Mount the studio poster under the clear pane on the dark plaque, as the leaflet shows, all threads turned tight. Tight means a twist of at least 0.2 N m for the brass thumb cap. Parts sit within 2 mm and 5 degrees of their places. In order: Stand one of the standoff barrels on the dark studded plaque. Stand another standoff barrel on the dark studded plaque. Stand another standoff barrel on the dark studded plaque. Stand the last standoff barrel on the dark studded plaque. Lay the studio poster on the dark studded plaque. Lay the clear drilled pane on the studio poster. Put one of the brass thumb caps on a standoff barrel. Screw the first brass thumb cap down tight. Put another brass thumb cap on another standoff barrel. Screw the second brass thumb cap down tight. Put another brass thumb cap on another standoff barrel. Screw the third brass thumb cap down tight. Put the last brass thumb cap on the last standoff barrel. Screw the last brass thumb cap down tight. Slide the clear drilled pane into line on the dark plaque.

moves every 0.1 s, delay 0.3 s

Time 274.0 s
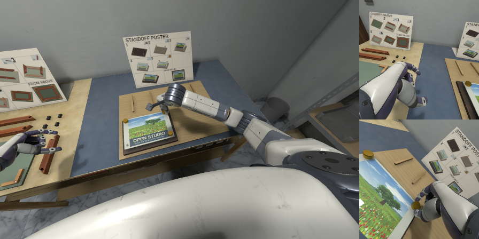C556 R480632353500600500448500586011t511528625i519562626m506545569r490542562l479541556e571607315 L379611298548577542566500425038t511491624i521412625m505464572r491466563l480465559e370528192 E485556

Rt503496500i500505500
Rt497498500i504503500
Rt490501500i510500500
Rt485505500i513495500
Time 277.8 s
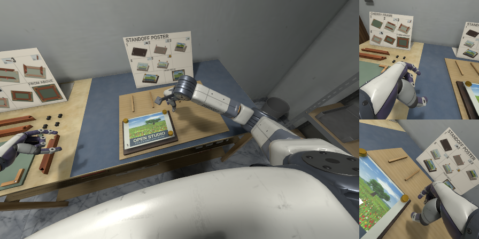C556 R492625355500600500449500586027t515518625i515576626m506544574r490540566l478540559e581603315 L380611298549576542566500425038t511491624i521412625m505464572r491466563l480465559e370528192 E485556

R555500513500510500500
R556500513499511500500
R555500513500512500500
R555501513500512499500
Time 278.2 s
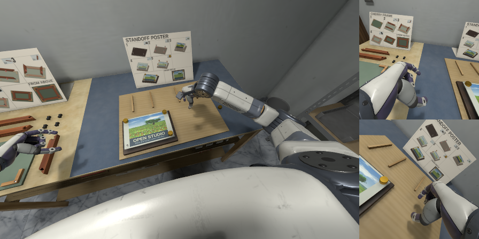C556 R514624360499600500459499591027t515518625i515576626m506544574r490540566l479539560e599598308 L379611298549576542566500425038t511491624i521412625m505464572r491466563l480465559e370528192 E485556

R555502512500511499500
R553509512500510500500
R550518511500510500500
R543527510500508500500
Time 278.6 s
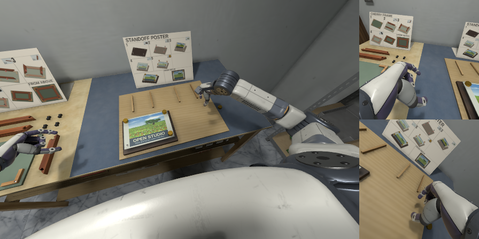C556 R536625365499600500474500597027t515518625i515576626m506544574r490540566l479539560e613591299 L379611298549577542566500425038t511491624i521412625m505464572r491466563l480465559e369528192 E485556

R534531508500506500500
R523527506500504499500
R515520504
R509511502
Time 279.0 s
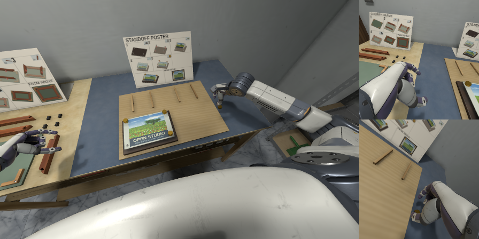C556 R555631370499600500487500599027t515518625i515576626m506544574r490540566l479539560e622584291 L379611298548576542566500425038t511491624i521412625m505464572r491466563l480465559e369528192 E485556

R505507501
hold
R500501500
hold
